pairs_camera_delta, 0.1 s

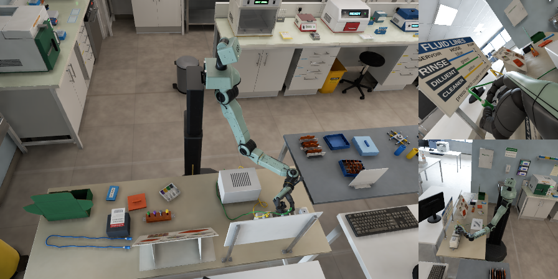R 444 426 1521, 17 88 -44, -97 7 -23, 1, tips 24 42 128, 28 69 130, 8 54 76, -13 52 67. Base. Camera 1571, 6 -66 -75

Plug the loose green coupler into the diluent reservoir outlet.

position x=-1 y=+11 z=+11 rotation rx=-0.2 ry=-2.2 rz=+1.9 grip=-1 thumb thumb_x=+1 thumb_y=+17 thumb_z=-9 index index_x=+0 index_y=-17 index_z=-10 middle middle_x=+0 middle_y=+0 middle_z=-1 ring ring_x=+0 ring_y=+0 ring_z=+0 | base forward=+0 left=+0 turn_left=+0.0
